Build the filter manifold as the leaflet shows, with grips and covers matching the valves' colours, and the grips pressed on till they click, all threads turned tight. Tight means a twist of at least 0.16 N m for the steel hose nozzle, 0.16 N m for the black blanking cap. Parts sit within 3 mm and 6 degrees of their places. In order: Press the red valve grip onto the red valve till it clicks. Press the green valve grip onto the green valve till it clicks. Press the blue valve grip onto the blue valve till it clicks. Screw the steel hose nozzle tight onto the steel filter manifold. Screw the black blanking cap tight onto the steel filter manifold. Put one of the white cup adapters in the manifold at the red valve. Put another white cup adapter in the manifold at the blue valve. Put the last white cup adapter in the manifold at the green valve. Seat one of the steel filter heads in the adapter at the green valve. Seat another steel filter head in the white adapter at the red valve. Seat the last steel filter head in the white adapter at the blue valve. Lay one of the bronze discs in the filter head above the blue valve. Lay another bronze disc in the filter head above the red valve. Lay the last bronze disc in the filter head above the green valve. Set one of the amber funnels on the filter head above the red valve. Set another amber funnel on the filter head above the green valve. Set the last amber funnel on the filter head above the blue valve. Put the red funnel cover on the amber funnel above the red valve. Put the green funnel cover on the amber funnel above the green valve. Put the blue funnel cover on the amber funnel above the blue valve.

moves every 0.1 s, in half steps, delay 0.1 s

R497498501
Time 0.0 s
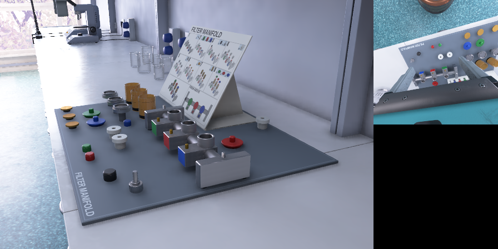C520 R430509453500600500462500593110

E499510
E496534
E491568
E486601
E483623
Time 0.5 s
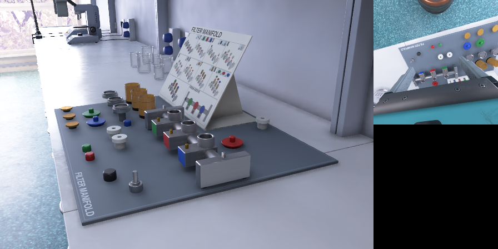C520 R430510454500600500462500593110

E483629
E485618
E488590
E493554
hold
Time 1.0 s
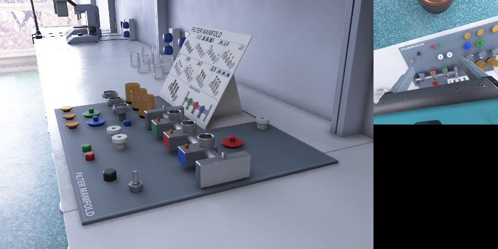C520 R430509454500600500462500593110

hold
hold
hold
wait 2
R517506516
R540518535
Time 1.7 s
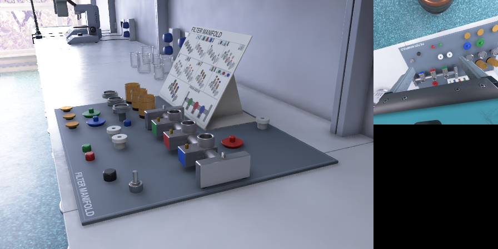C520 R430510454500600500462500593110

R567530559
R583540572500498500500
R591542580
R595544584
R597546585
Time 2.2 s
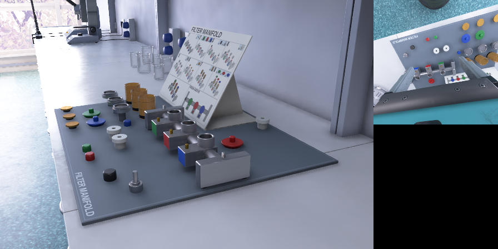C520 R448518469500600500462500592110

R597546585
R597546586
R597546586501498498500
R597546586
R595544585
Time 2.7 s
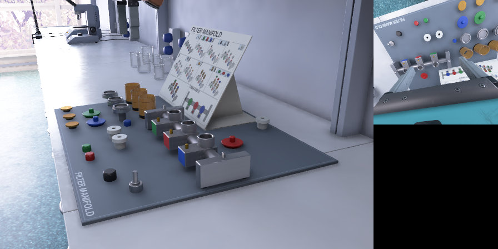C520 R466526484500600500461500592110

R584540574
R569532562
R544520540
hold
hold
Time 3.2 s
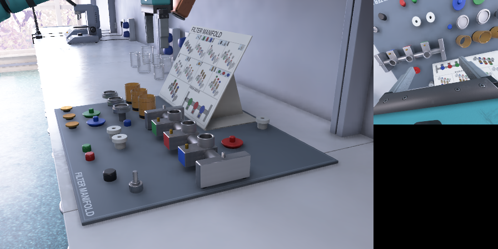C520 R479533495500600500461500592110

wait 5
R496496498
hold
hold
R484500487500500500460
R471506472500500500460
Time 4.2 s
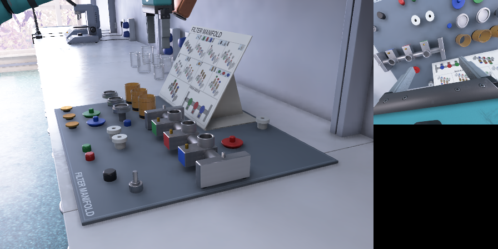C520 R478533495500600500461500592091

R450528448500500500460
R433550428500500500460
R423574415500500500466
R418586411
R418592411
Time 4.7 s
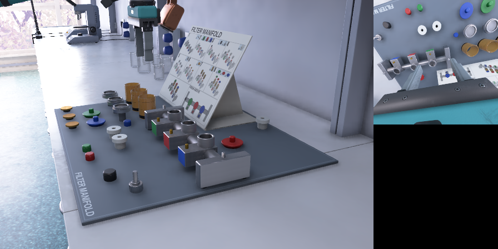C520 R465545480500600500461500592044

R419594414
R421596414
R421598414
R422600417
R422602417
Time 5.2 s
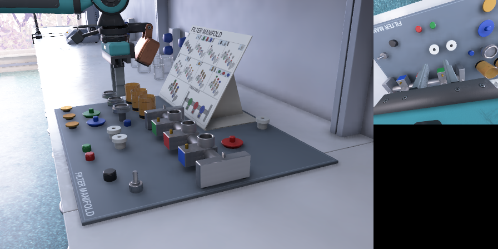C520 R450565463500600500461500592036

R425604420
R428604424
R439596435
R452584449
R470556468
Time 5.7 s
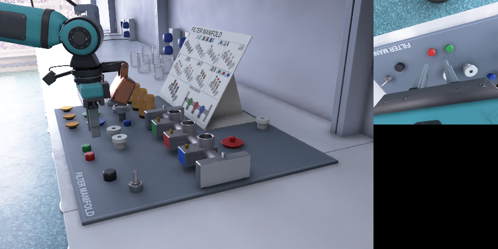C520 R439583451500600500461500592036

R483530484
hold
hold
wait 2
R499510502
R499524502
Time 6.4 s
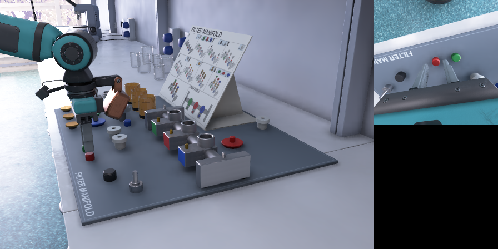C520 R437587449500600500461500592036

R499534502
R500534500
R498522499
hold
hold
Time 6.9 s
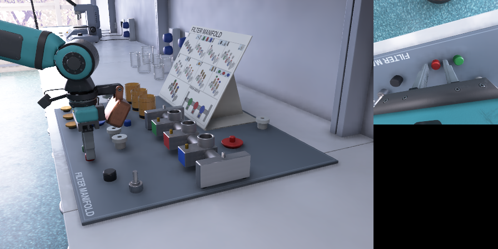C520 R437593449500600500461500592036

R497498501
R497498501500500500464
hold
hold
hold
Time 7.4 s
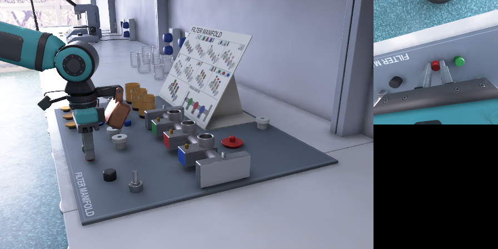C520 R437593449500600500461500592021

R498488499
R498474499
R498468499
R497474501
hold
hold
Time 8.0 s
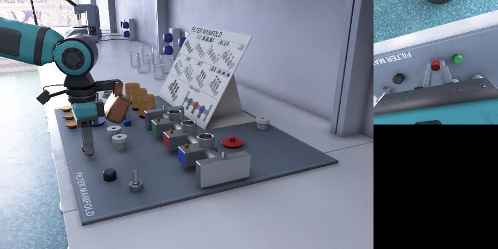C520 R437589449500600500461500592021

hold
hold
R520476504
R546456509
R583438514
R610436518
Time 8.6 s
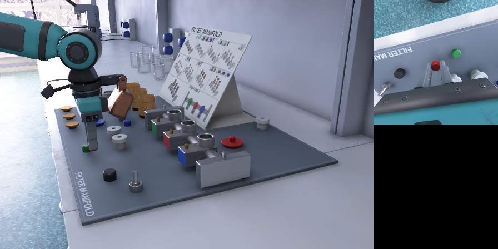C520 R445583450500600500461500592021

R630440521
R638446524
R642454524
R642462524
R638474522
